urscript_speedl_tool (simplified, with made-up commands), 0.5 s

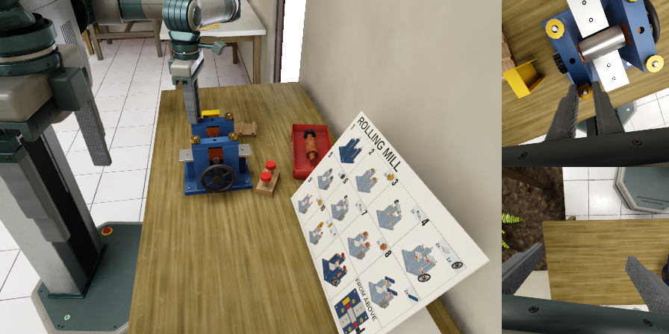R -220 285 315, 0 100 0, 2 0 100, 128. L -154 445 789, 0 100 0, -12 0 -99, 21. Base. Camera 1424, 0 62 79, 100 0 0

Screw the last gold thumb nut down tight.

right: speedl(in_tool([0.000, 0.000, 0.000, 0.00, 0.00, 0.00]), a=5)
right: rq_move(0)
left: speedl(in_tool([0.000, 0.000, 0.000, 0.01, -0.01, 0.35]), a=5)
left: rq_move(232)
set_base([0.000, 0.000, 0.000])
